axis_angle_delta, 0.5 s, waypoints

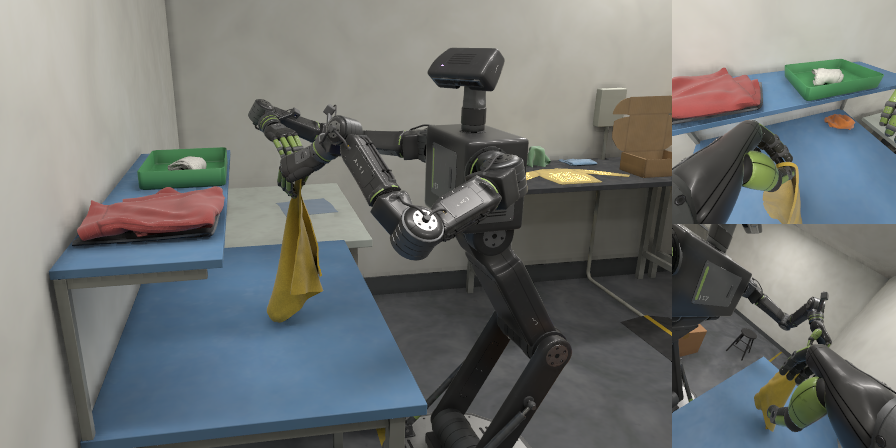R 471 -210 1205, -20 38 -90, -22 88 42, 47, tips 15 16 125, 21 78 125, 4 78 126, -13 78 122, -28 80 110. L 510 30 1205, -4 -57 -82, -100 8 -1, 3, tips 15 -38 125, 21 -56 125, 4 -55 125, -12 -50 122, -27 -52 109. Base. Camera 719 1440 1574, -20 -93 -31, -98 22 -1

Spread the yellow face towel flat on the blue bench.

right position: 0.0 0.0 0.0; thumb: 0.0 0.0 0.0; index: 0.0 0.0 0.0; middle: 0.0 0.0 0.0; ring: 0.0 0.0 0.0; little: 0.0 0.0 0.0
left position: 0.0 0.0 0.0; gripper: 0.2; thumb: 0.0 -0.1 0.0; index: 0.0 0.1 0.0; middle: 0.0 0.0 0.0; ring: 0.0 0.0 0.0; little: 0.0 0.0 0.0
base: 0.0 0.0 0.0
